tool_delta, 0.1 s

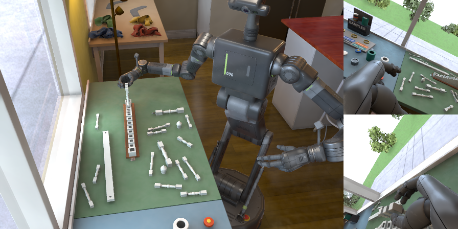R -267 926 1546, 11 4 -99, -98 16 -10, 26, tips 16 26 124, 25 66 125, 7 66 124, -10 40 60, -21 39 54. L 374 816 855, -55 50 67, 78 0 63, 96, tips 15 12 123, 23 -106 124, 6 -106 125, -10 -40 66, -22 -39 60. Base. Camera 1893, 0 59 80, 100 0 0

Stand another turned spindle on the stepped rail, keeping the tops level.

R500499499500500500499t500501500i499500500m499500501r500500503l500500502 L500500500t500500500i500500500r500500500l501501500 B500500500
